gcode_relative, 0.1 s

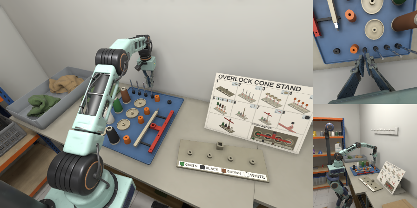R 703 42 117, 0 0 -100, 2 100 0, 7. Base. Camera -94 -318 757, 67 29 -68, 29 -95 -11

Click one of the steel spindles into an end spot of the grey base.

G91 G1 X0.0 Y0.0 Z7.0 A0.0 B0.0 C0.0 S0.2
